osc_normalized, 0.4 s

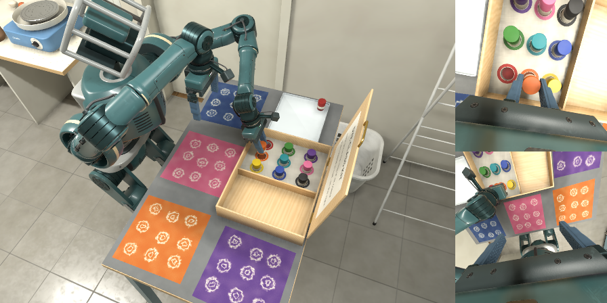R 352 -23 405, 0 0 -100, 0 -100 0, 110. L 481 121 87, 33 0 -94, 0 -100 0, 32. Base. Camera 710 -641 1091, -27 55 -79, 92 38 -5

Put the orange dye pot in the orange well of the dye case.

[0.000, 0.000, 0.000, 0.000, 0.000, 0.000, -1.00, 0.001, 0.001, -0.073, 0.000, 0.000, 0.000, 0.57, 0.000, 0.000, 0.000]
